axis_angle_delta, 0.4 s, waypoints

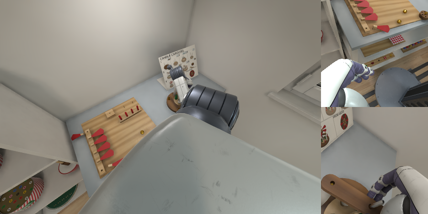R 251 -649 932, 3 0 -100, -42 -91 -1, 24, tips 14 27 125, 23 65 126, 6 65 125, -10 43 56, -22 42 51. L 151 333 1006, -57 -37 -74, -79 49 37, 96, tips 15 12 123, 21 -106 124, 4 -106 125, -13 -107 122, -28 -104 102. Base. Head -58 55. Camera 88 -61 1521, 30 -49 -82, -85 -53 0

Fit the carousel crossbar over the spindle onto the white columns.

right position: 0.0 0.0 -1.2; gripper: 0.9; thumb: 0.1 1.1 -0.3; index: -0.1 -0.4 -0.2; middle: 0.0 -0.5 -0.2; ring: 0.0 0.0 0.0; little: 0.1 -0.1 0.1
left position: 0.0 0.0 -0.1
base: 0.0 -0.1 0.0
head: 0.1 0.0
